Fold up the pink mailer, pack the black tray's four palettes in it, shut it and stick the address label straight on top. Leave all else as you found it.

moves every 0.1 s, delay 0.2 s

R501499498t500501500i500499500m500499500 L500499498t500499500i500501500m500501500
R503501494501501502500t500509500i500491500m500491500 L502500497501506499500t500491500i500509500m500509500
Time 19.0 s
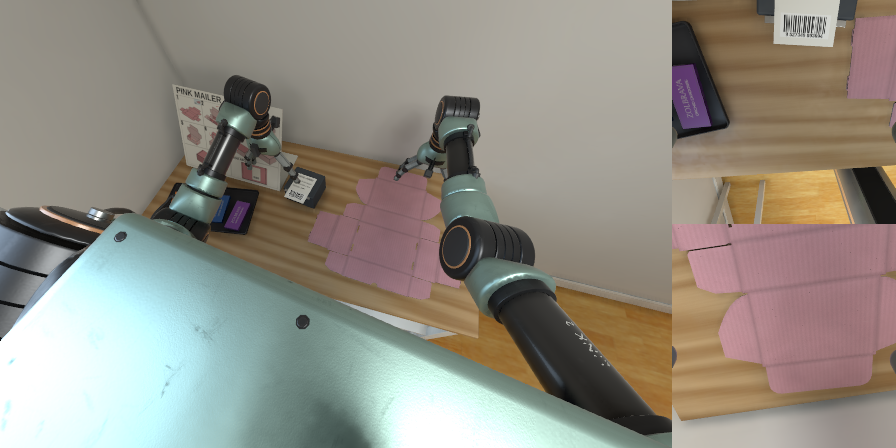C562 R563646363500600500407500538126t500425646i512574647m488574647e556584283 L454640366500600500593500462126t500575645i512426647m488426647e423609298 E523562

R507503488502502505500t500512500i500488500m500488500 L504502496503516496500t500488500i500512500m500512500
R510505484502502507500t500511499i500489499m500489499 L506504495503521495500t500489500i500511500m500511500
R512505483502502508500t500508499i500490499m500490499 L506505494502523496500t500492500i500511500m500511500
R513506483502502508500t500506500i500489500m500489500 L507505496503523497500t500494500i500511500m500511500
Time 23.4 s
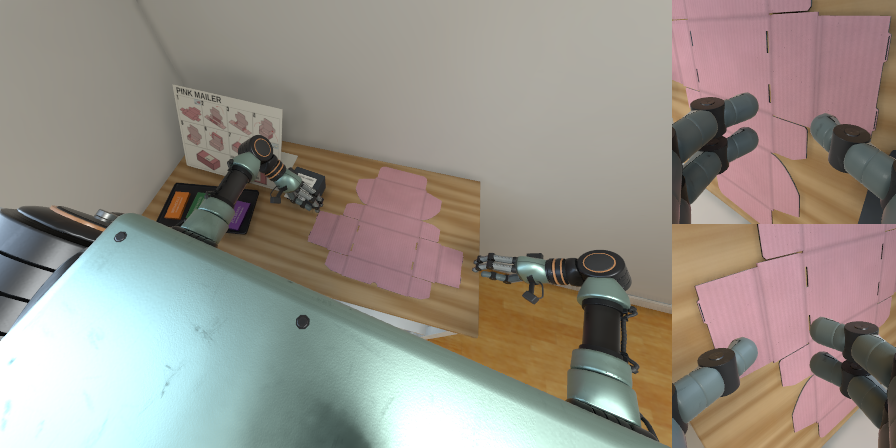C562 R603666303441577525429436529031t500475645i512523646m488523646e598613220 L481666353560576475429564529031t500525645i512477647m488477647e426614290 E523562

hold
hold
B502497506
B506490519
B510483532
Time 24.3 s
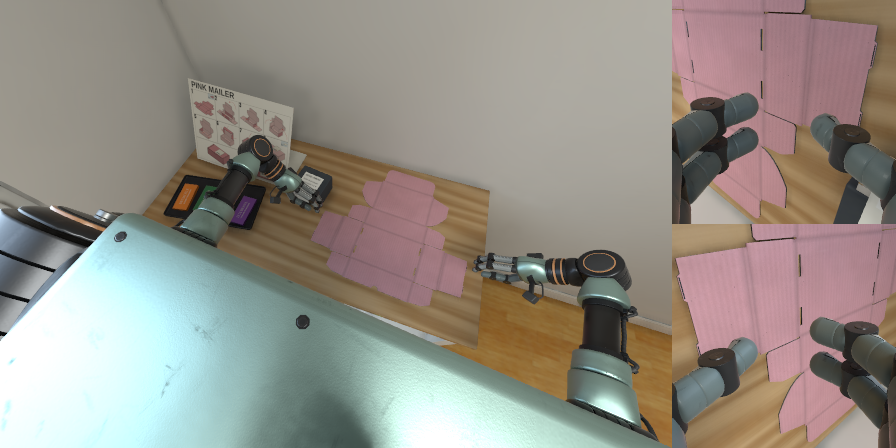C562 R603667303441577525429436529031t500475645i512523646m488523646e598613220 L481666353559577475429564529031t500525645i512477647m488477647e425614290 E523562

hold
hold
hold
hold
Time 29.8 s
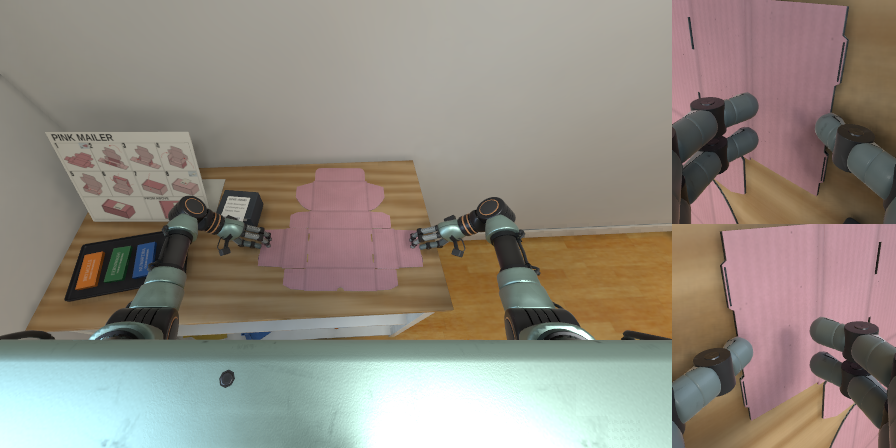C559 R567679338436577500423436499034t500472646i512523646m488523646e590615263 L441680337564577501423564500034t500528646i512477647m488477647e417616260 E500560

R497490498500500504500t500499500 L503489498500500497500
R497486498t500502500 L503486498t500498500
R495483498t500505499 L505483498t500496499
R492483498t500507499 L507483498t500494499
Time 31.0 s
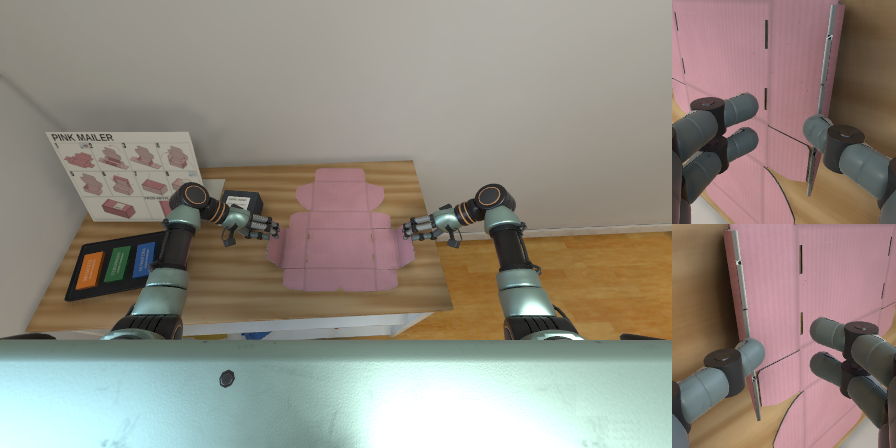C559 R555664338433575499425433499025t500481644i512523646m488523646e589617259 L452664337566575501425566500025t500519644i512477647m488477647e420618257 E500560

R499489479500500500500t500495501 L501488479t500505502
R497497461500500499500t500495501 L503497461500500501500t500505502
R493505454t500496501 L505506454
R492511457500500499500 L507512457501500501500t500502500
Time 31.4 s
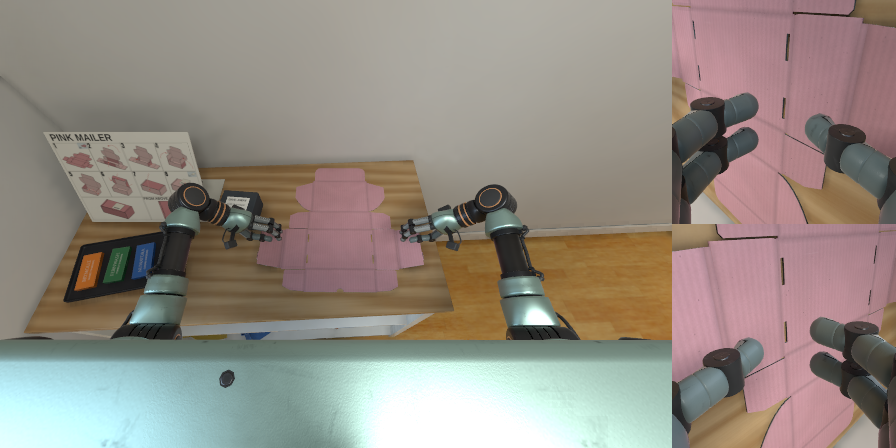C560 R554660331434575499425434499028t500478645i512523646m488523646e590617254 L454660330566575500425566499029t500522645i512477647m488477647e418619252 E500560

R492518466500500499500 L508518466500500501500
R492524474500500499500 L508524474500500501500
R492529483500500499500 L508529483
R493528491 L507528490
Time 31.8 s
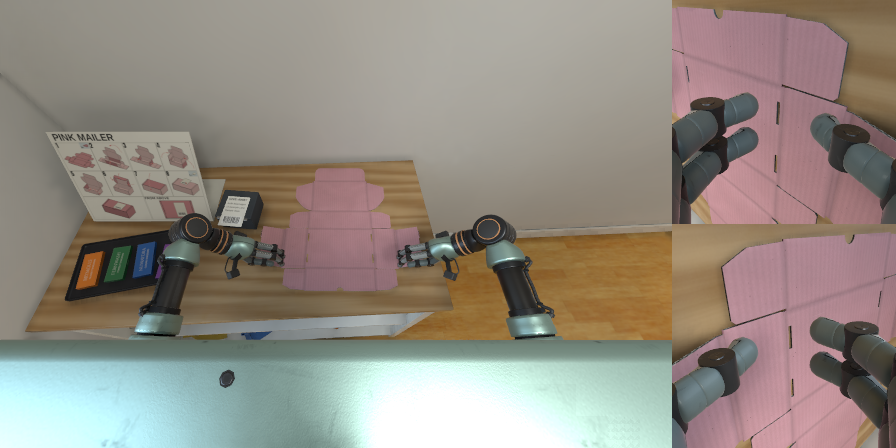C559 R551666316435576500424435499031t500475645i512523646m488523646e593618238 L457666315565576501424565499031t500525645i512477647m488477647e418621236 E500560

R495518495 L504518495
R498505498 L501505498
hold
hold
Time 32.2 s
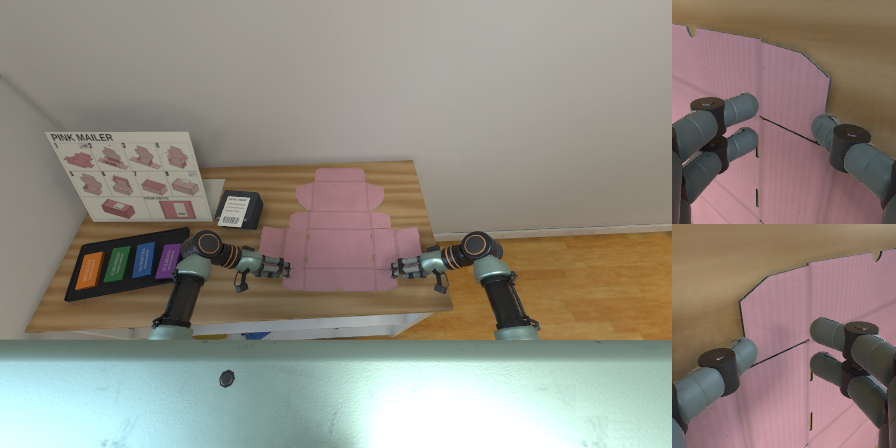C559 R548676312435576499424435499031t500475645i512523646m488523646e588620233 L460676311565576501424565499031t500525645i512477647m488477647e422622231 E500560

R501504498 L500503499499501501500
R502508498 L500507498
R500509499 L501509499
R498507500 L502508499
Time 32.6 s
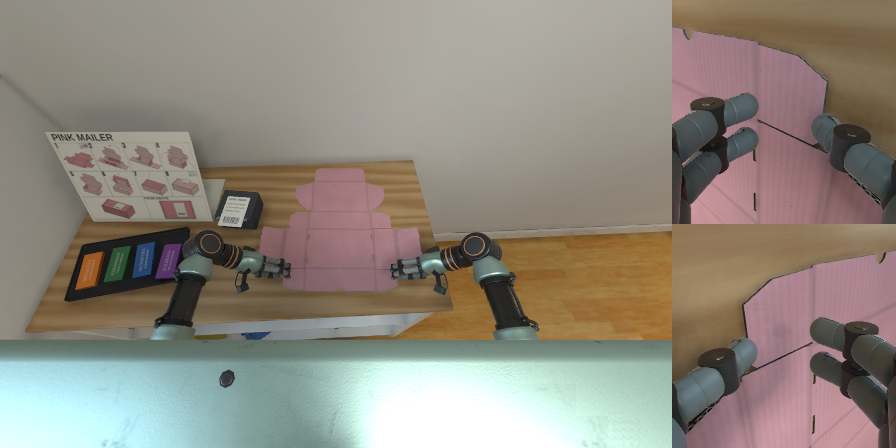C559 R548678311435576499424435499031t500475645i512523646m488523646e587620233 L460678311564577500423564499031t500525645i512477647m488477647e423622232 E500560

R496504499 L504504499
R494501499 L506501499
R492500499 L507500499
R492500499 L507500499
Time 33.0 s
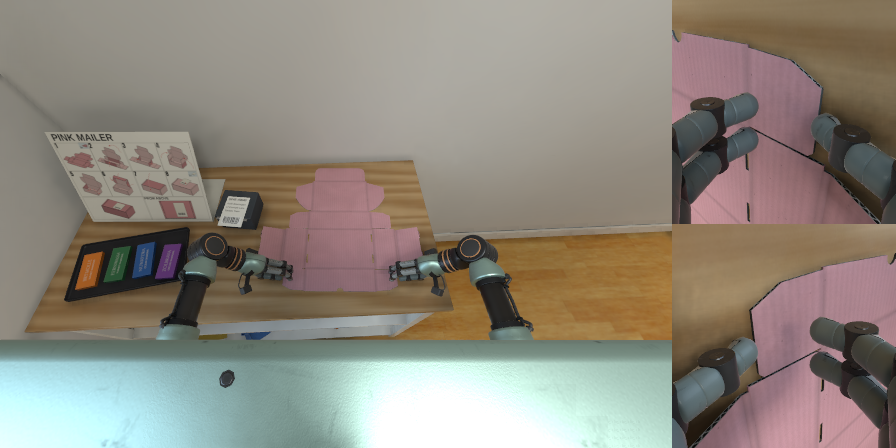C559 R547680311436576499424436499031t500476645i512523646m488523646e585621233 L462680311564577500423564499031t500525645i512477647m488477647e426623232 E500560

L505499499
R496499499 L504499499500500499500
R498495499500500503500 L502495500500500496500
R499490499500500507500 L501490499500500493500
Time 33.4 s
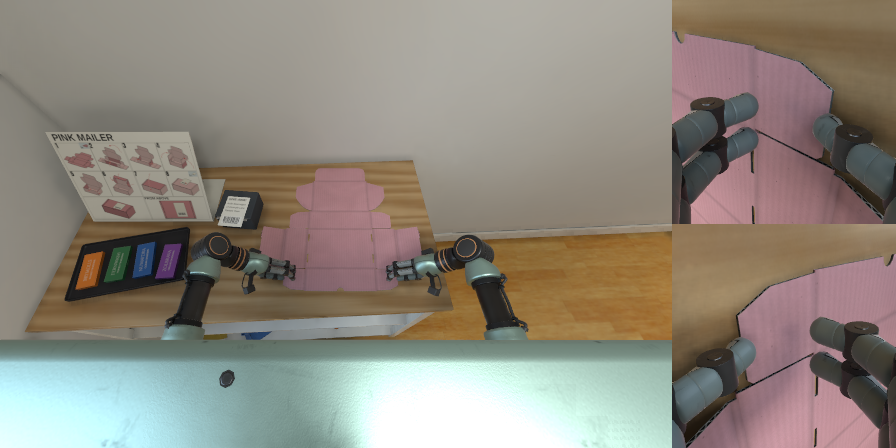C559 R545680312436577500423436499032t500474645i512523646m488523646e584621234 L463680311563577500423563500033t500527645i512477647m488477647e427623232 E500560

R499485499500500510500 L501486499500500490500t500496500
R497483499500500511500t500504499 L503483499500500488500
R494483499500500512500t500505499 L505482499500500488500t500494499
R492483499500500513500t500507499 L508483499500500487500t500492499
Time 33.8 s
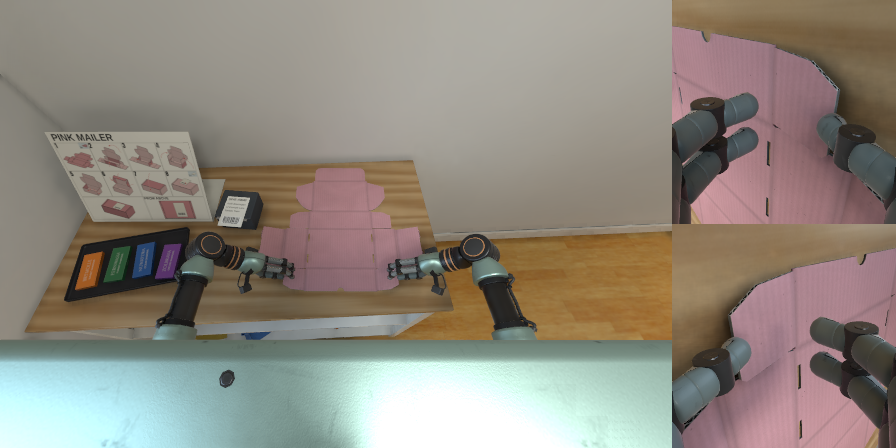C559 R545675311429570499430429499036t500471646i512523646m488523646e587620233 L463675310571571500429571499035t500529646i512477647m488477647e424622232 E500560

R488484499500500514500t500509499 L512484499500500486500
R485487499501500513500t500509499 L515488499501500487500t500493499
R482492497507500511500t500505500 L517492497507500489500t500497500
R483495496513500509500t500500501 L516495496513500491500t500502501
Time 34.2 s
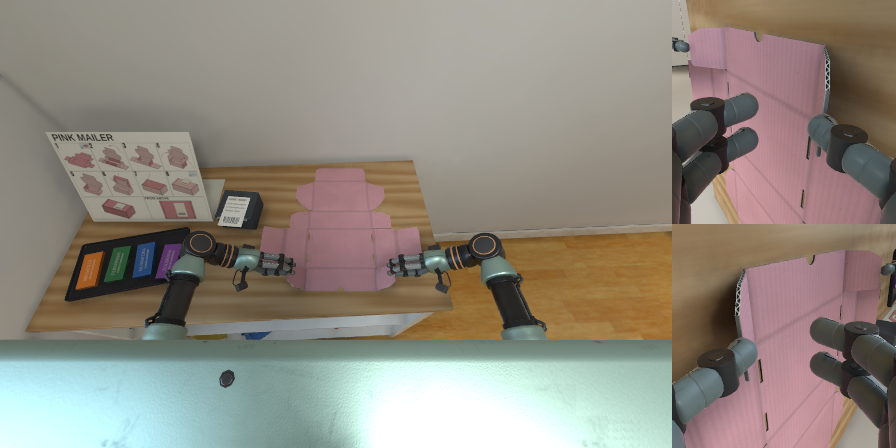C559 R543668312418558499442418499028t500478644i512523646m488523646e591619234 L466668311582558500442582500027t500521645i512477647m488477647e419621233 E500560

R485498495515499505500t500495502 L515498495515500495500t500505502
R486501495514500501500t500492502 L514501495514500499500t500508502
R487503496513500499500t500490503 L512503495512500501500t500510503
R488504496512500499500t500487504 L512505495511500501500t500513504
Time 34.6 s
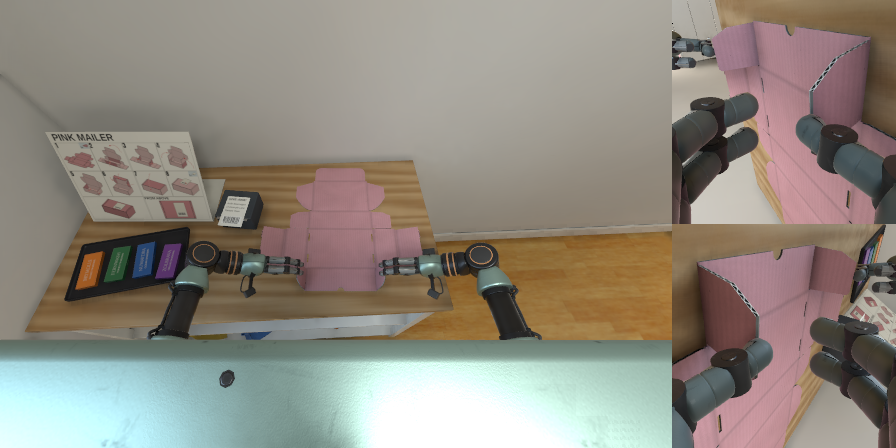C559 R536665311413549508450415484021t500485643i512523646m488523646e589619229 L472665310587549510450585516022t500515643i512477647m488477647e422622227 E500560

R488505496511501498500t500484505 L512506495511500502500t500515504
R487506496510501497500t500482505 L513506495511499503500t500518505
R488507496510501497500t500479505 L513507495510499503500t500520505
R487508496510501496500t500477505 L513508495509499503500t500522505
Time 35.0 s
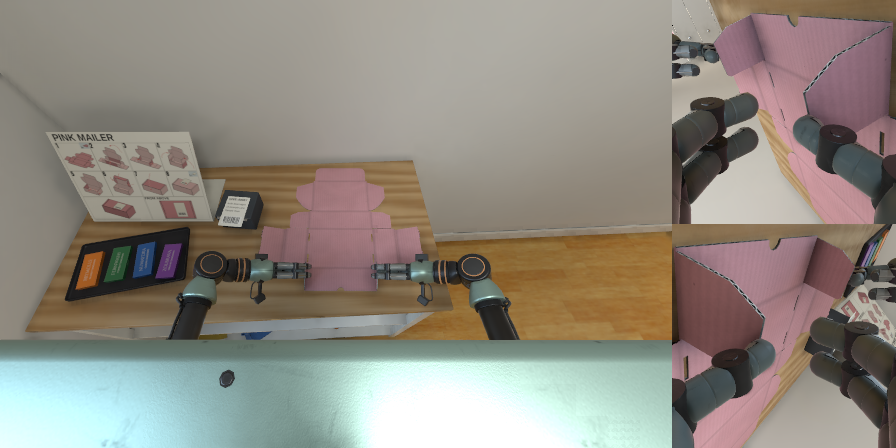C559 R531666310414548518449420469020t500486642i512523646m488523646e585620223 L478666310585548519448580530020t500514642i512477647m488477647e427622222 E500560

R482507498511502496500 L517510496510498504500t500519504
R478508498511502495500t500495501 L521509497511498504500
R479512497509502496500t500500501 L521513497509498504500t500502500
R480516498506502497500t500504500 L519516498506498504500t500498500
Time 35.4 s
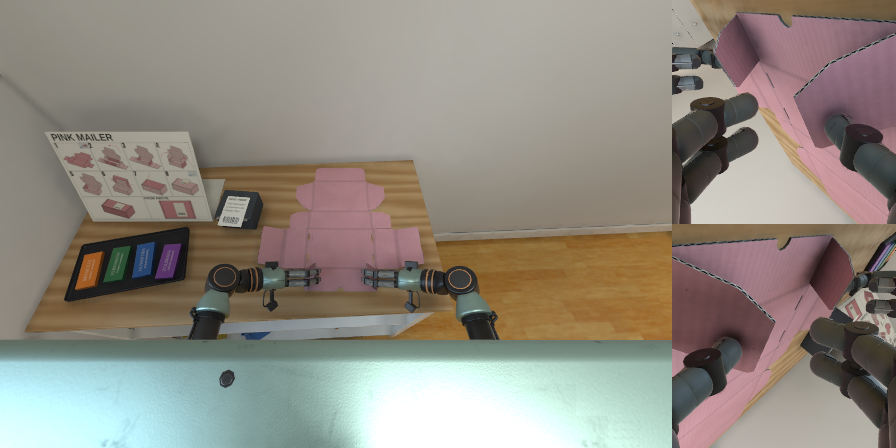C559 R523670308418549529443430457042t500464647i512523646m488523646e573620215 L486669308582549530442570542042t500536647i512477647m488477647e438621213 E500560

R484518499501502497500t500506499 L515518499501498503500t500495499
R489516500498503496500t500507499 L511517500499497504500t500493499
R499502500501505493500t500506499 L502502500501495507500t500493499
R508487498504507490500t500504499 L493487498504493510500t500496500
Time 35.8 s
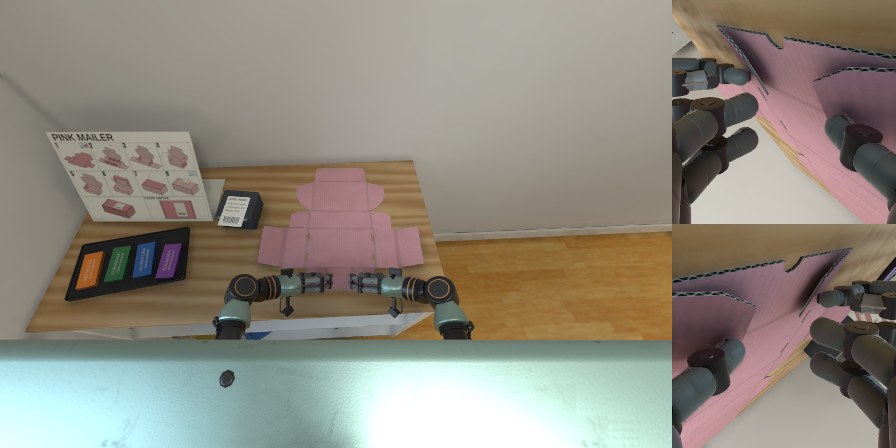C559 R516676308421551533439434456038t500469647i512523646m488523646e565621213 L492676308579552534438566543038t500532647i512477647m488477647e447621212 E500560

R516480498506508488500t500503499 L484481498506492512500
R521484498505509488500t500506499i500497500m500497500 L479484498505491512500t500495500i500505500m500505500
R520493500502507491500i500496501m500496501 L480492500503493509500t500494500
R516501502500505494500t500505500i500496500m500496500 L483500503500495506500t500494500i500505500m500505500
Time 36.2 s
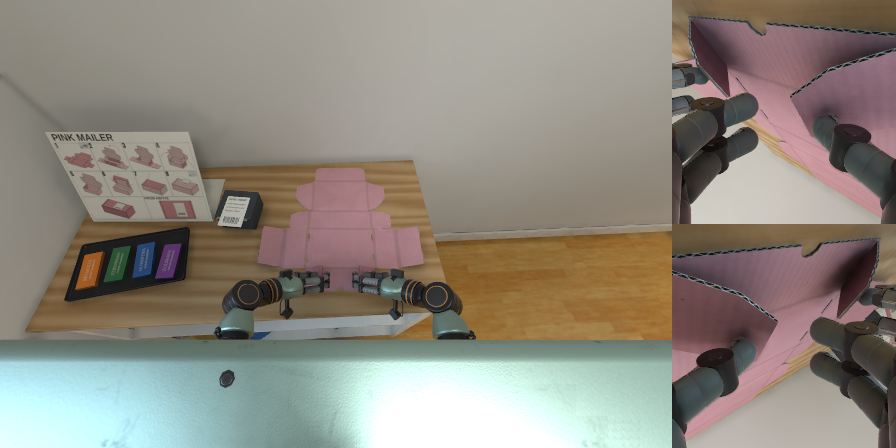C559 R522671308436561546423449460030t500476645i512523646m488523646e561617204 L486671308563562547423550538030t500525646i512478647m488478647e453617204 E500560

R515504504499504495500t500504500i500496500m500496500 L485505504498496505500t500492497i500505498m500505498
R515505504498504495500t500506498i500495498m500495498 L485505504499496505500t500485494i500511496m500511496
R515505503498504495500t500514494i500489496m500489496 L485505503499496505500t500499500i500501500m500501500
R514504501499504495500t500502500i500498500m500498500 L486504501499496505500t500504502
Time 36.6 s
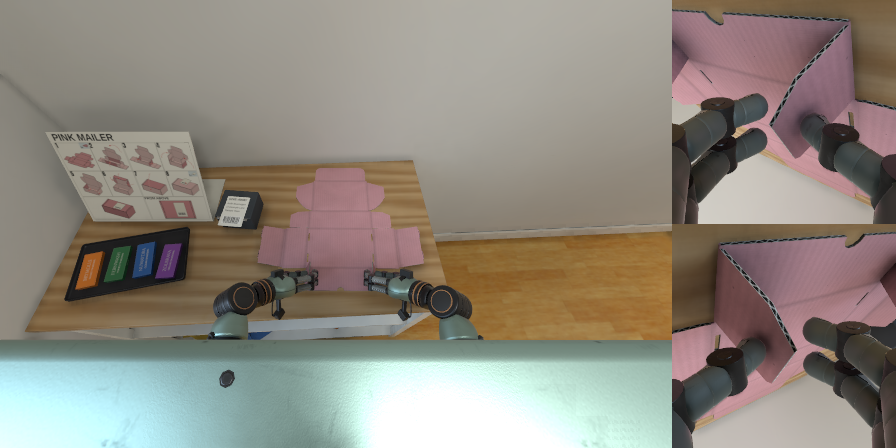C559 R529672309444566549417455466021t500481645i512519646m488519646e563617203 L480672309555567550417544533016t500517644i512484646m488484646e451617202 E500560

R508502500t500505499i500496499m500496499 L491502500t500507503
Rt500493503i500504502m500505502
R500500500i500504502m500504502
Rt500494502
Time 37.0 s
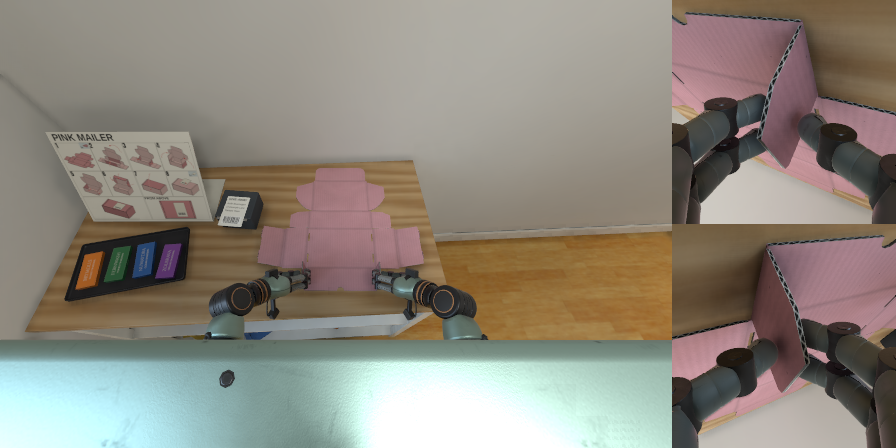C559 R534674310449570551414459470008t500488643i512513645m488513645e566617203 L475674310550570551413540529017t500518645i512484646m488484646e449617202 E500560

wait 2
L500500500
R500500500
hold
L500500500
hold
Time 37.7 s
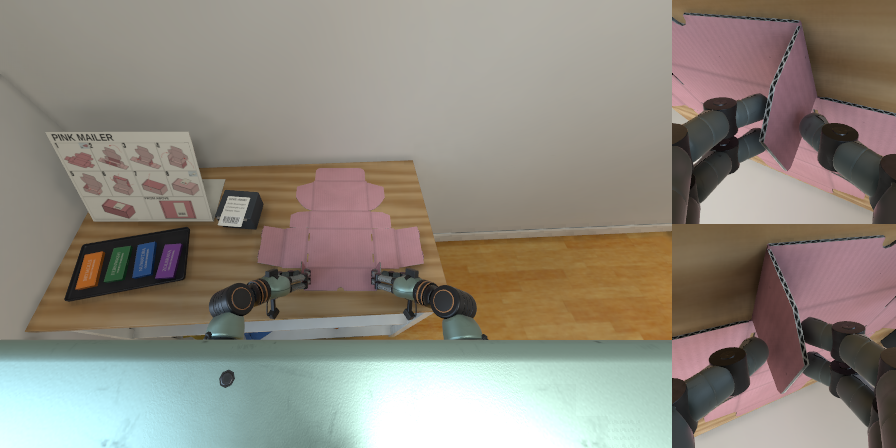C559 R534674310449570551414459470018t500482645i512517647m488517647e566617203 L475674310550570551413540529017t500518645i512484646m488484646e449617202 E500560

hold
Rt500504500i500495500m500494500 L501499500t500495500i500504500m500504500
R499500501499500499500 L501500501
Rt500504501i500494500m500494500 Lt500495500i500505500m500505500
R499500501500500500500t500504501i500494500m500494500 L500500501t500495500i500505500m500505500
Rt500505500i500494500m500494500 L501500501t500495500i500505500m500505500
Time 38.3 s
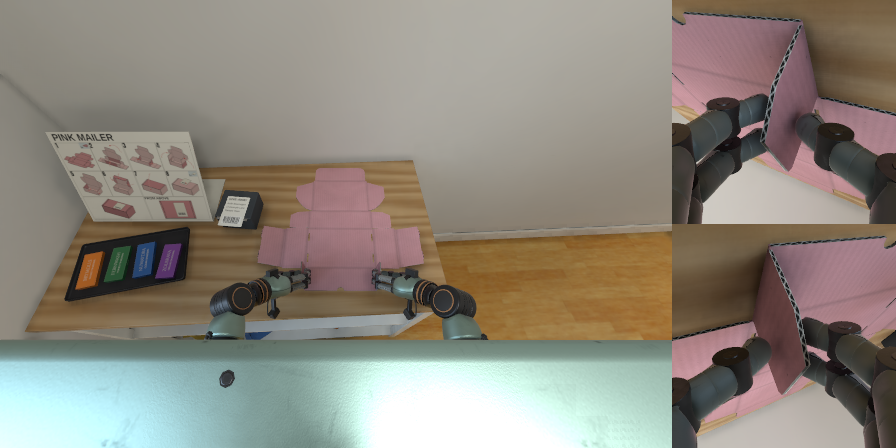C559 R533674310450570550414460470012t500485645i512514647m488513647e565617203 L475674310550570551413540529012t500515646i512486646m488486646e449617202 E500560

R499500500t500506500i500494500m500494500 L501500501t500495500i500505500m500505500
R499500500t500502499i500497499m500498499 L501500501t500500499i500501500m500505500
R499500501499500500500t500511495i500492496m500492496 L501500501498500500500t500495497i500504498m500504498
R499499501491500500500t500520489i500484492m500485492 L501499501490500500500t500484492i500512494m500511494
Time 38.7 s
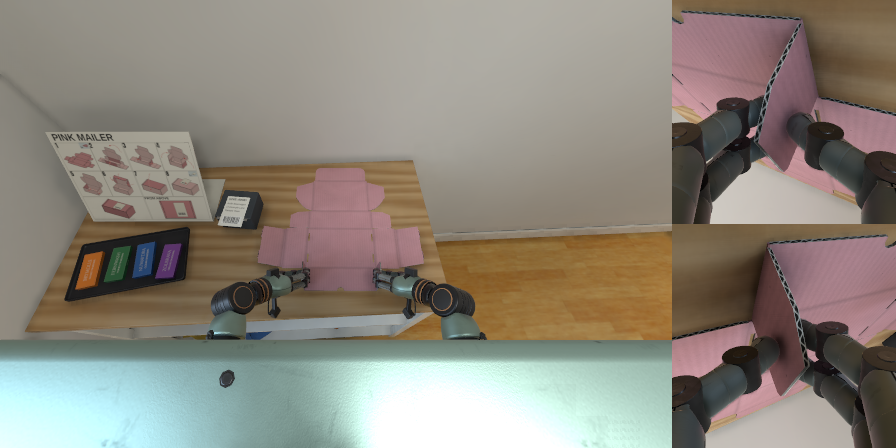C559 R533674311450570550414460470002t500489646i512508648m488507648e565617204 L475674311550570551413540529002t500510646i512491647m488491647e450617203 E500560

R499497501482500500500t500527484i500479489m500480489 L501497501481500500500t500475487i500518491m500517491
R500496500478500500500t500525485 L500496499477500500500t500474485i500519490m500519490
R500496497476500500500 L500495497477500500500t500476486i500520490
R500496495476500500500i500480489 L500495495477500500500m500520490
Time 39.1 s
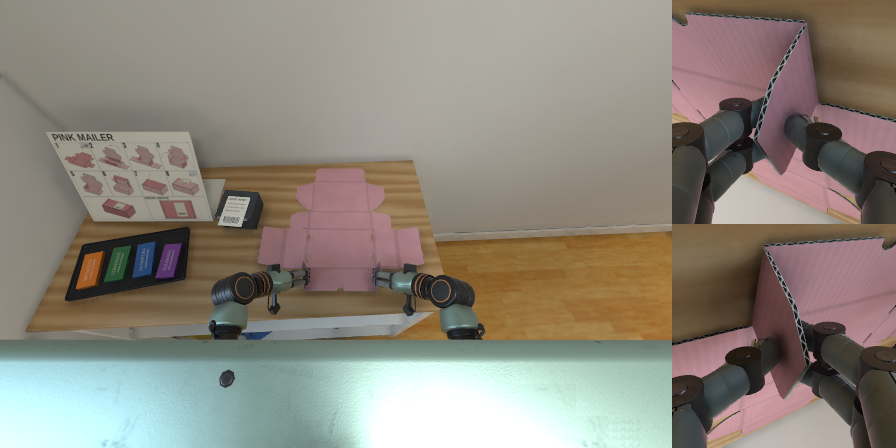C559 R533674311450578537413456478000t500491645i512507647m488506646e564620212 L476674311550578537413545521000t500507644i512492646m488492646e450621211 E500560

R500496496477500501500m500480489 L501496495476500500500
R499497498476500501500 L501497497476500500500
R499499500476500501500 L501498500476500500500
R499500502478499500500 L500500502477500499500
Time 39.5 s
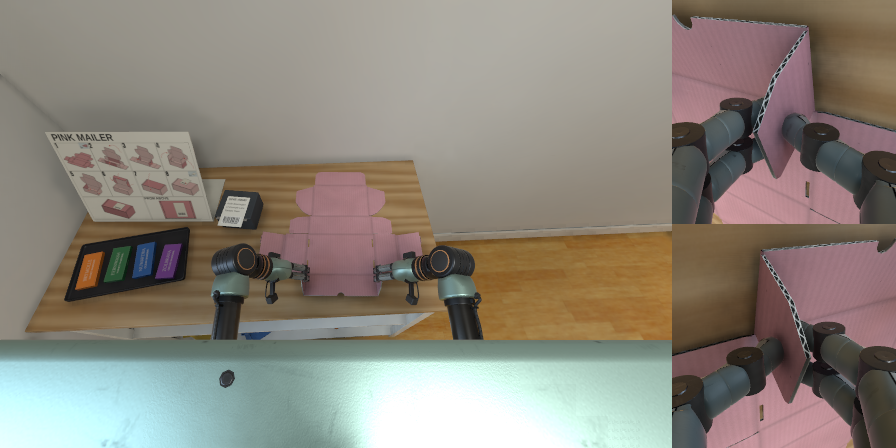C559 R533672309450586508413451495000t500492644i512507647m488506646e564624227 L476672308549586509413549504000t500507644i512492646m488492646e450624226 E500560

R500501503478499500500 L500501503478500499500
R499503506480500501500t500522488i500479488m500479489 L500503505481500500500
R499505509483500501500 L501505508483500500500t500479488i500521488m500521489
R500508512485500500500 L501508512484500500500
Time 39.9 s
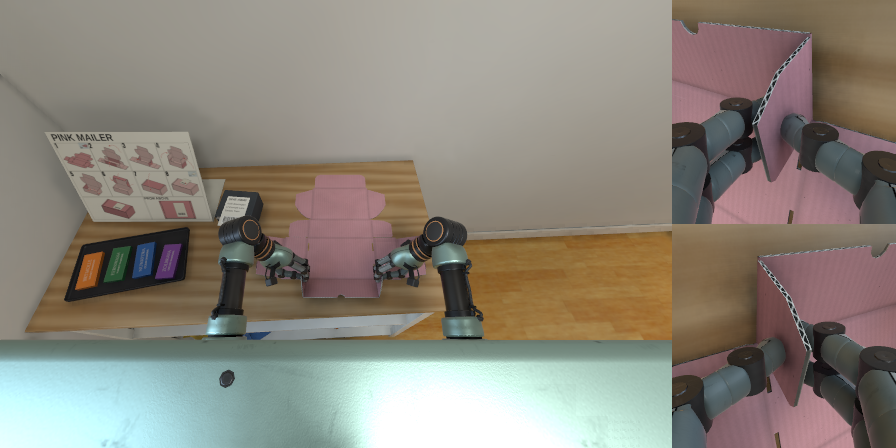C559 R533672309451585480413452510000t500493643i512507647m488507646e564624243 L476672309550585481413549488000t500506643i512492647m488492646e448624242 E500560

R499512515487500500500t500520489i500477487m500477488 L501511515487500500500t500481489i500522488m500522488
R499515516490500500500 L501514516490499500500
R499517515492501499500t500520489i500478489m500477489 L500517515492499500500t500484491i500524487m500524487
R500518512494501499500 L500518512494500501500t500486494
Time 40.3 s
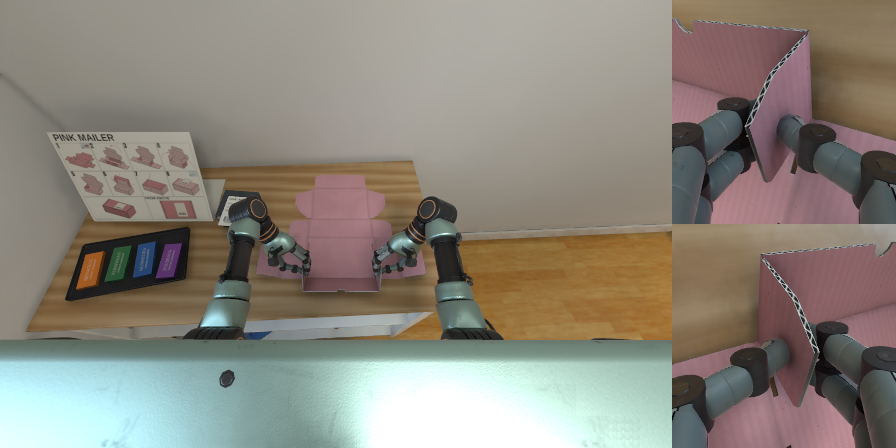C559 R533674316450578463413454519000t500496642i512509647m488509647e563622261 L476674315550578464414546478000t500503641i512490647m488490647e446621259 E500560

R500517507496500500500t500512494i500482492m500481491 L500517507496500501500t500491496i500520490m500520490
R500511501498500500500t500503499i500493497m500492497 L501511500498500500500t500497499i500507497m500507497
R500504496t500497501i500499499m500499499 L500504495t500501500i500499500m500500499
R499501493t500495501i500500499m500500498 L500501493t500503501i500499500m500499499
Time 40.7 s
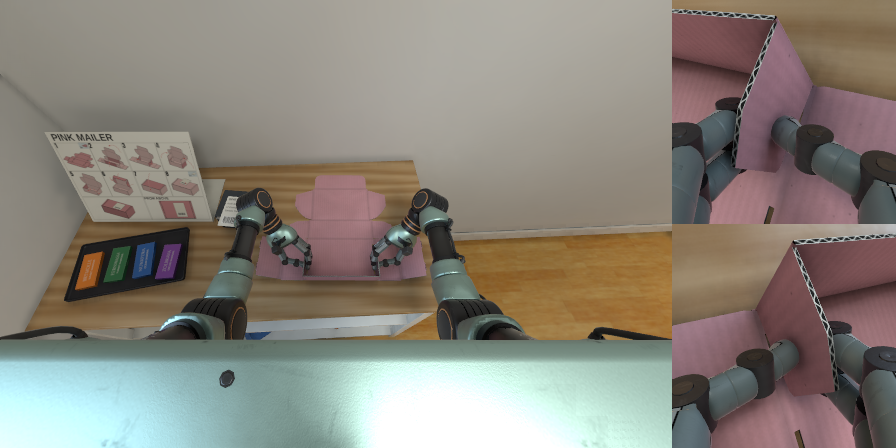C560 R533679320451574455413457524000t500500639i512511648m488511649e562618268 L475678319550575456414543474000t500501640i512489647m488489648e445618267 E500560

R499500492t500494501i500501499m500501498 L500500493t500505501i500498499m500499499
R500499493t500494501i500503499m500502499 L501499493t500506501i500497499m500498499
R500498495t500488504i500506499m500506499 L501498494t500511503i500495499m500496499
R500497496t500488504i500504499m500505499 L500497495t500512504i500497500m500497500
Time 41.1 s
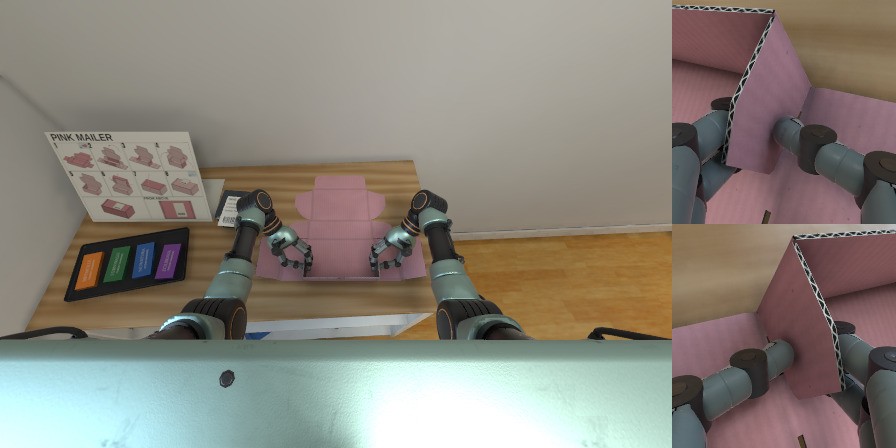C559 R533679318451575455413457524001t500495640i512513647m488513648e562619265 L476678317550575457414543474001t500504640i512486647m488486647e446619264 E500560

R500496497501501500500t500490504i500503500 L499496497t500511504i500496500m500496500
R501489507503502501500t500490502i500507500m500507500 L499489507502499499500t500511502i500493500m500493500
R502483519505502502500t500492501m500506500 L498482519503498498500t500508501
R505481526506501502500 L495482526506499498500t500506501
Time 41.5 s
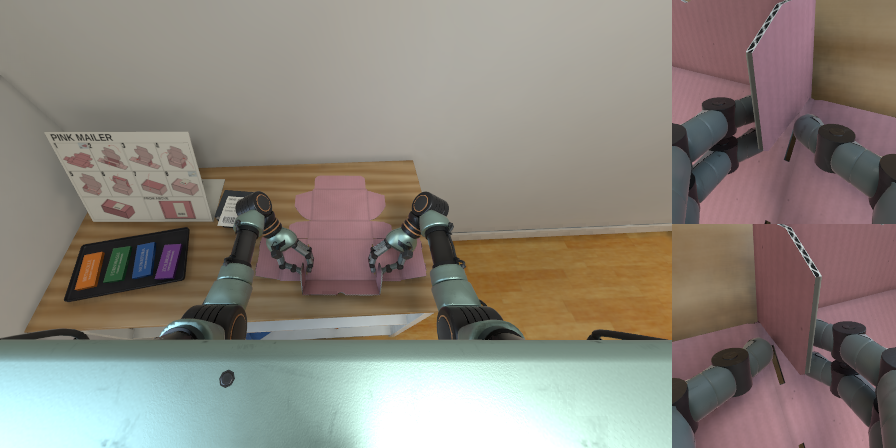C559 R533678316451575456413457524017t500483644i512517647m488518647e562620263 L476678316550575457414543474017t500516644i512482647m488483647e446620262 E500560

R509483528508499503500 L491484528509500498500
R513487527513500504500 L487487527514499495500
R517490527517502506500 L483489527518497494500
R518495525518502506500 L482495526518496494500
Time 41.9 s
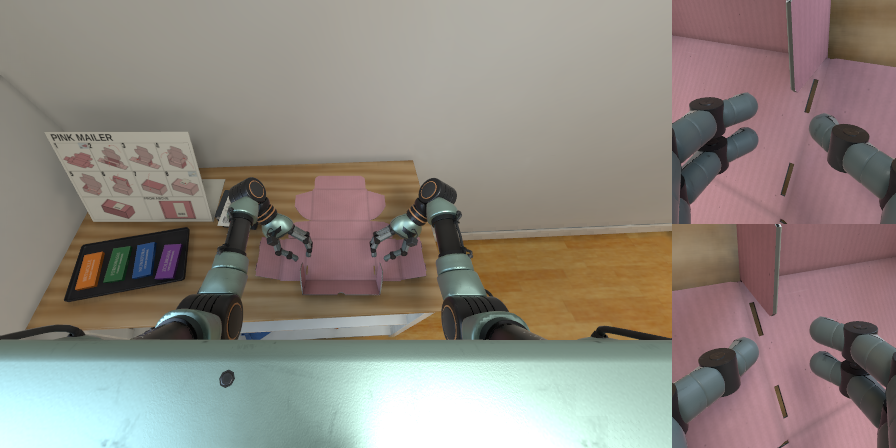C560 R536670328447577466415451520031t500476645i512524647m488524647e567618269 L473670328554577466416549478031t500524646i512476647m488477647e441618267 E500560

R516501524517502505500 L484501525516495496500
R515508524514501504500 L485508525514493498500
R514513524512500504500 L487514524512491499500
R513516523511501503500 L488517523511490500500
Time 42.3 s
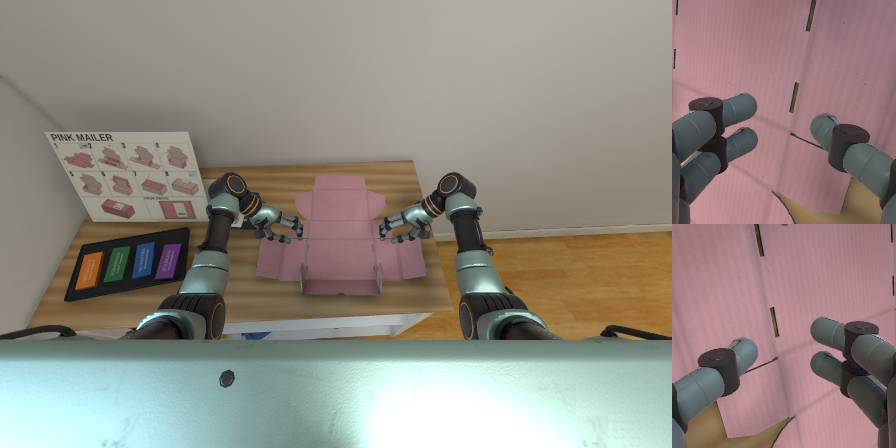C559 R542669340440579485420441510031t500476645i512524647m488524647e573617269 L466669339560579487420559486031t500525646i512476647m488476647e435618267 E500560

R512516520509501502500 L488516521510491500500
R508509512506500501500 L492509512506494500500
hold
hold
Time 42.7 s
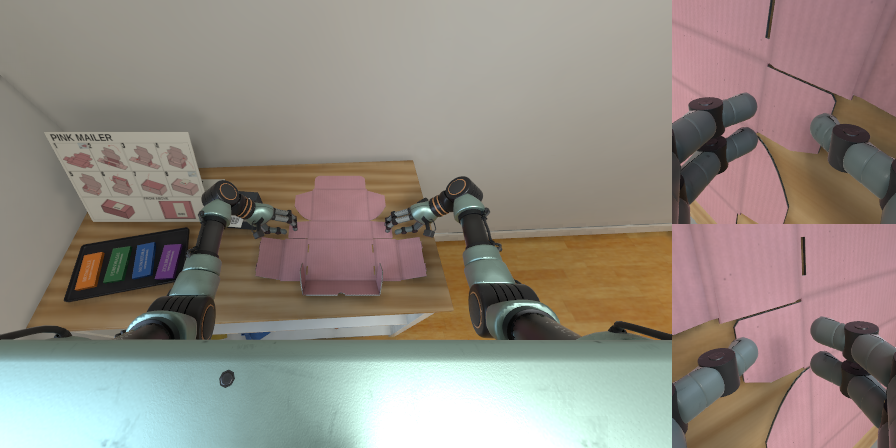C560 R548675350436577497423436500031t500476645i512524647m488524647e577614274 L460676349561579509422561485031t500525646i512476647m488476647e431618265 E500560

hold
hold
hold
R499503504 L501503504
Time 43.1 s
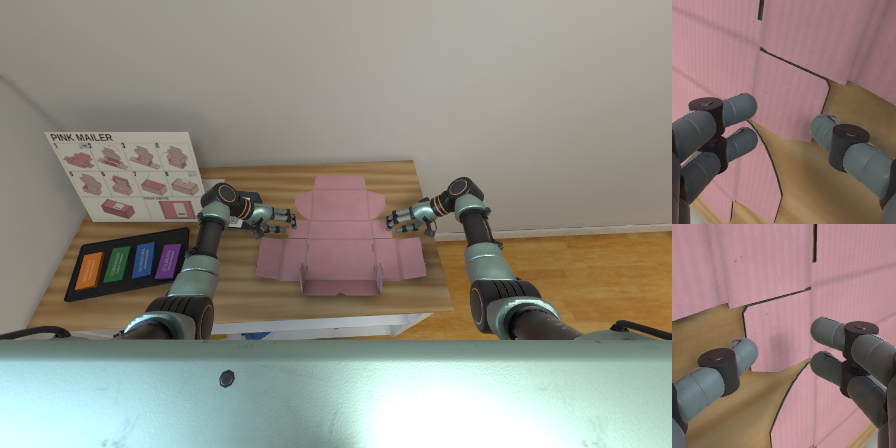C559 R548676351436577499423436499031t500476645i512524647m488524647e577613274 L460676351561579511423562485031t500525646i512476647m488476647e430618265 E500560

R500507508 L502507507
R499508505 L502509505
R498508501 L502508501
R496504499 L504504499
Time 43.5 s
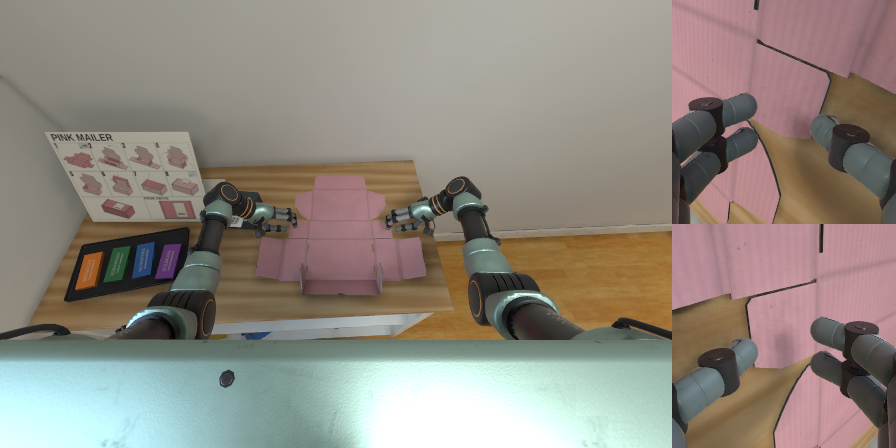C559 R548678354436577499423436499031t500476645i512524647m488524647e577612277 L460679353561579511423562485031t500525646i512476647m488476647e431617268 E500560

R493500498 L507501498
R492499498 L508500498
R492500499 L508500499
R494500500
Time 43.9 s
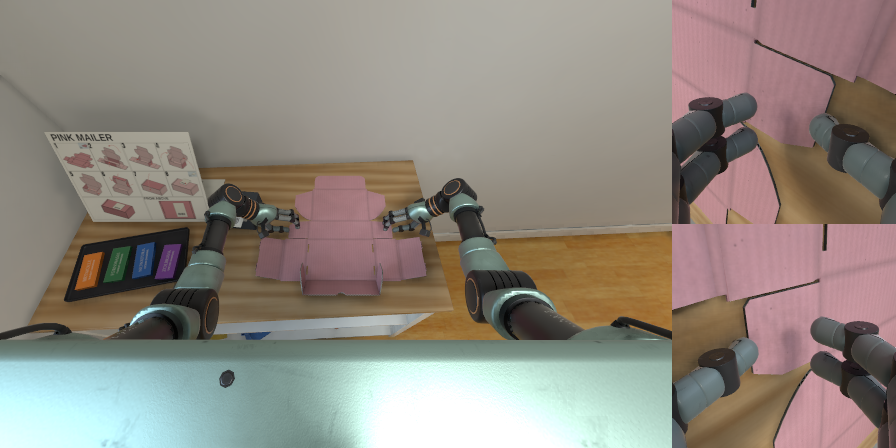C559 R546680354436577499423436499031t500476645i512524647m488524647e575612278 L462680353560579511423562485031t500524645i512476647m488476647e432616269 E500560

R495499500 L505500499
R497495499500500504500 L503496499501500496500
R498490499500500507500 L502490498501500493500
R498485499500500510500 L502485498501500490500t500496499
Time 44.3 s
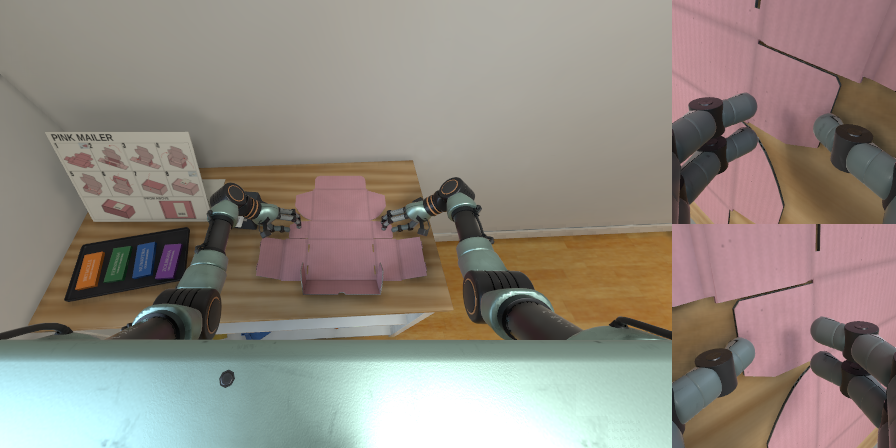C559 R545679354435576499424435499035t500472646i512524647m488524647e575612278 L463679353561578512423562485035t500528646i512476647m488476647e433617269 E500560

R496482499500500512500t500505500 L503482498502500488500t500495499
R494482498500500512500 L506482498503501487500t500493499
R490482498500500513500t500508499 L509482498502503486500
R487484499500500514500t500509499 L513484499502504486500t500491498
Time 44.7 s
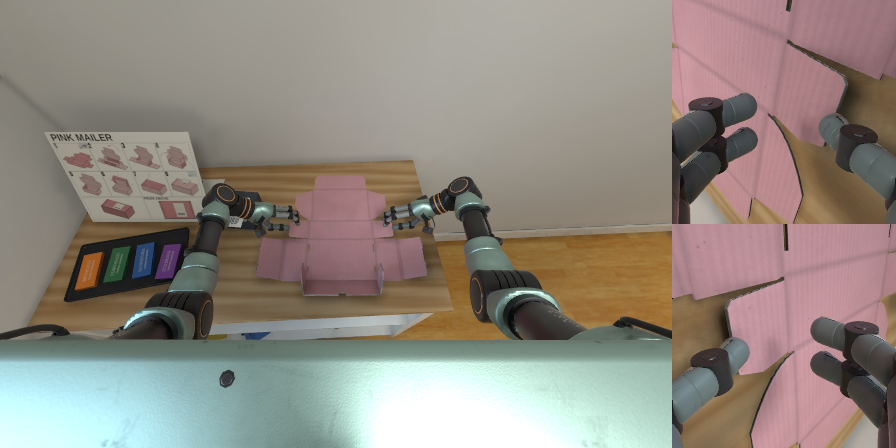C560 R545674354427568499432427499037t500470646i512524647m488524647e577611278 L463674353570570513431571487037t500530646i512476647m488476647e430617267 E500560

R483488499499500514500t500509499 L516487499501504486500t500491498
R481493499497500512500 L518492500498505487500t500495499
R481496500494500509500 L518495501495505489500t500500501
R479499501491500505500t500495501 L520499502492505493500t500504502
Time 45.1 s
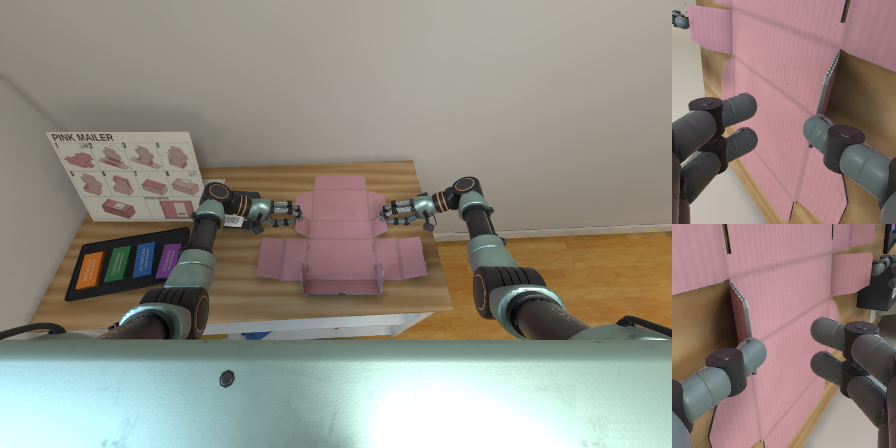C559 R541667355416554499446416500024t500482644i512524647m488524647e578610280 L468667353582556510444583492025t500519643i512476647m488476647e428616270 E500560

R477502501490500502500t500491502 L523502502490505497500t500507503
R476504501490500499500t500488503 L524504502490505500500t500511504
R475505502490500497500t500485504 L525505502490505501500t500514505
R475508502491500497500t500482505 L525506502491503502500t500512503
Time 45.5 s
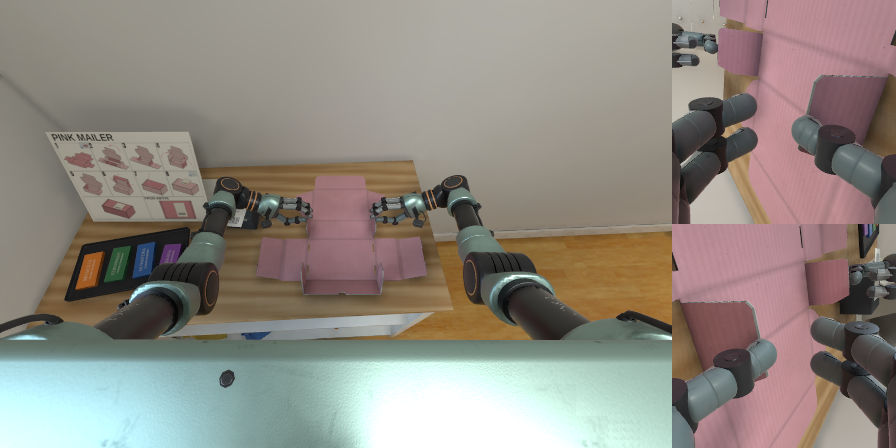C559 R530666355413549491450414512020t500487642i512524647m488524647e572606288 L478667354587550496450586485024t500518644i512476647m488476647e434609283 E500560

R477508501494499497500t500488503 L523507501494501503500t500507502
R478511498497500496500 L522510498497500504500t500505501
R481513496499501496500t500496501 L519513496500499505500t500502500
R484516496502502495500t500500499 L515516496502498506500t500500499
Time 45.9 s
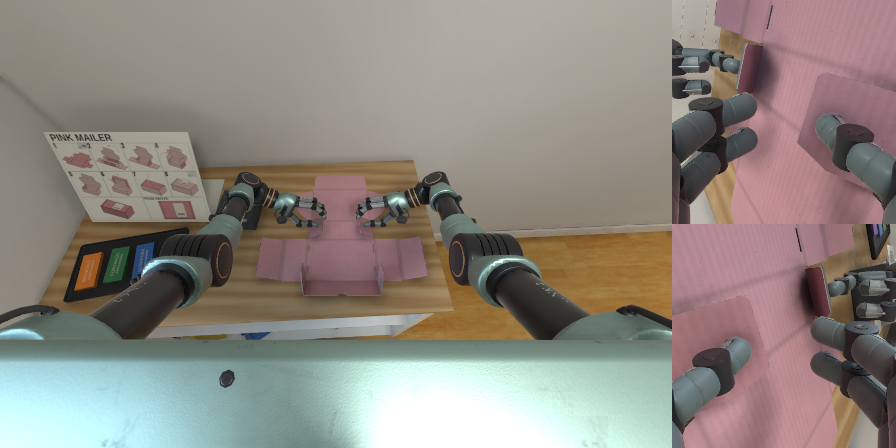C560 R521670355416552486446418520037t500470647i512524647m488524647e567602292 L487670354585551488448582478036t500529647i512476647m488476647e439602289 E500560

R489514497503501494500t500502499 L511515497503499506500t500499499
R499500498499498493500t500503499 L501500499499503506500t500498499
R507485500495495492500t500501500 L492484500495506508500
R516480502495494490500 L484479501495506510500t500500501
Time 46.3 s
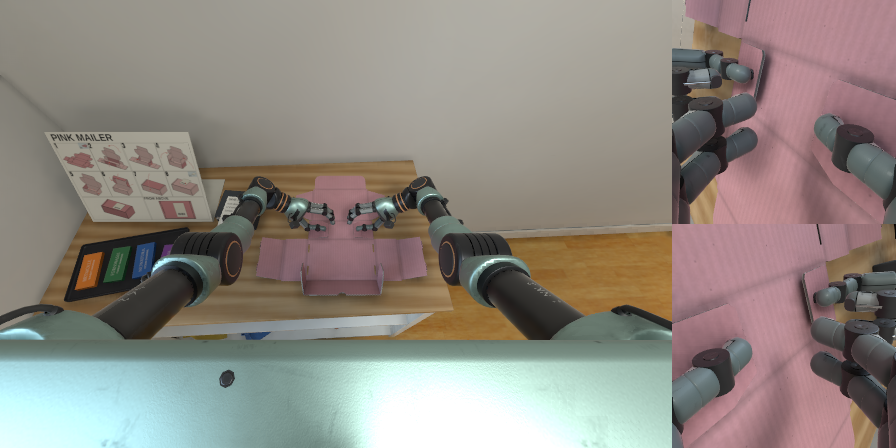C559 R516676355420559488440422520034t500472646i512524647m488524647e562602293 L492676354580559490441578479033t500526645i512476647m488476647e444602291 E500560

R522482500497495488500t500504500i500496500m500495500 L479483499497504512500t500496500i500504500m500504500
R520491496499497488500t500505500i500495500 L480492496499503512500t500495500i500505500m500505500
R515499494500497489500t500505500i500495500m500495500 L484499495501503511500t500494500i500505500m500505500
R513504494501497490500t500505500i500496500m500496500 L486503495501503510500t500494500i500504500m500504500
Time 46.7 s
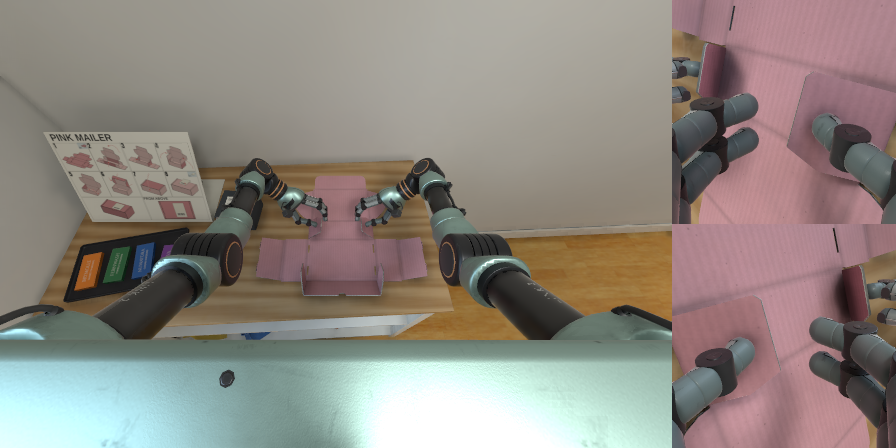C560 R524670355433571478426436519028t500476646i512521647m488521647e563603291 L484670354567571480426564480028t500524646i512479647m488479647e444603289 E500560

R514504496502497490500t500503499i500498499m500498499 L486504496501503510500t500493498i500505499m500505499
R514505496501497490500t500510497i500492498m500492498 L486505496501503510500t500485494i500511496m500512496
R513504496501497491500t500503499i500498499m500498499 L487504496501503510500t500500501i500501500m500501500
R508501497501498494500t500507498i500495499m500495499 L492502496501502506500t500504502m500497501
